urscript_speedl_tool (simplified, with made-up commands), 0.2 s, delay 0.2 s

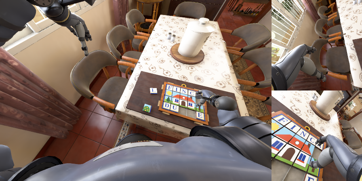R 442 577 289, 2 100 7, 33 -7 94, 70, tips 15 4 124, 24 89 126, 6 89 125, -10 40 66, -22 40 58. L -216 232 388, 0 100 0, 18 0 -98, 96, tips 15 12 123, 21 -106 124, 4 -106 125, -13 -107 122, -28 -104 102. Base. Camera 653, 0 84 54, 100 0 0

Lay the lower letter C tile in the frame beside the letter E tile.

right: speedl(in_tool([-0.188, 0.092, 0.029, 0.09, 0.02, 0.09]), a=5)
right: rq_move(67)
right: set_thumb([0.000, 0.000, 0.000])
right: set_index([0.000, 0.000, 0.000])
right: set_middle([0.000, 0.000, 0.000])
right: set_ring([0.000, 0.000, 0.000])
right: set_little([0.005, -0.005, 0.004])
left: speedl(in_tool([0.000, 0.000, 0.000, 0.00, 0.00, 0.00]), a=5)
left: rq_move(0)
left: set_thumb([0.000, 0.000, 0.000])
left: set_index([0.000, 0.000, 0.000])
left: set_middle([0.000, 0.000, 0.000])
left: set_ring([0.000, 0.000, 0.000])
left: set_little([0.000, 0.000, 0.000])
set_base([0.000, 0.000, 0.00])
